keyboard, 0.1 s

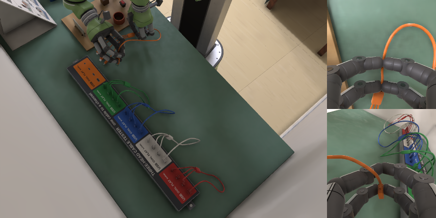R -99 901 539, 62 32 -72, -60 -40 -70, 0, tips 18 -3 142, 18 5 144, -18 7 146, -18 -10 146. L -29 953 681, -1 100 0, 55 0 -83, 0, tips 18 8 132, 18 -5 132, -18 -7 132, -18 7 131. Base. Camera 980, 6 93 36, 100 -6 0

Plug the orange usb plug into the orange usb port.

R> a11 r2 s8 i3 e1 l1 L> a3 r6 s3
